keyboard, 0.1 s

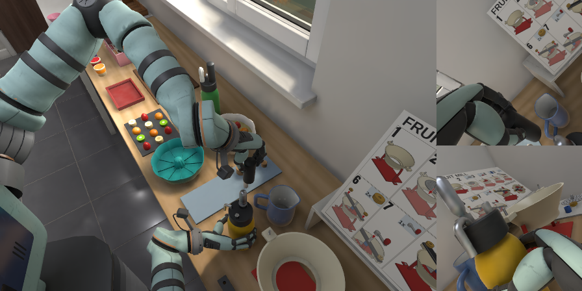R 11 698 325, 65 24 72, 74 0 -67, 60, tips 12 4 104, 17 76 105, 3 78 105. L 33 507 373, 1 100 0, -85 1 -53, 20, tips 13 -23 104, 17 -57 105, 3 -55 105. Base. Camera 1594, -6 76 65, 100 7 0

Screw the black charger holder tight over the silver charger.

R> x15 L> a3 r4 s10 q2 x15
